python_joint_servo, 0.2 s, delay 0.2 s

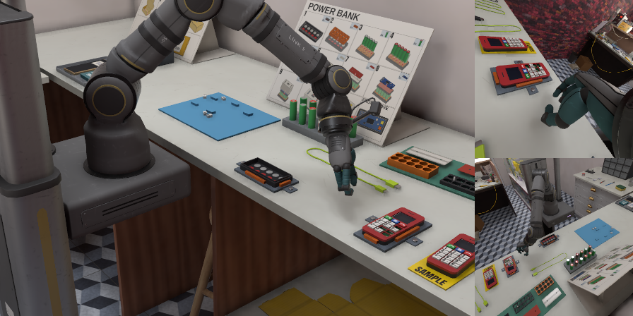R joints 37 36 -2 95 -47 56 145, 357 -386 44, 21 -24 -95, -84 -54 -5, 11, tips 15 23 91, 14 56 92, 5 36 62. Torso joints 506. Base. Camera -500 -1088 640, 57 70 -44, 78 -63 0
arm.servo_j([0.653, 0.621, -0.030, 1.661, -0.816, 0.970, 2.524])
arm.gripper.move(0.011)
arm.move_thumb(0.015, 0.023, 0.091)
arm.move_index(0.014, 0.056, 0.092)
arm.move_middle(0.005, 0.036, 0.062)
torso.move(0.506)
base.move(0.000, 0.000, 0.000)

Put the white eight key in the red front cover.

arm.servo_j([0.626, 0.298, 0.044, 2.151, -1.037, 0.411, 2.246])
arm.move_thumb(0.014, 0.023, 0.091)
arm.move_index(0.014, 0.055, 0.092)
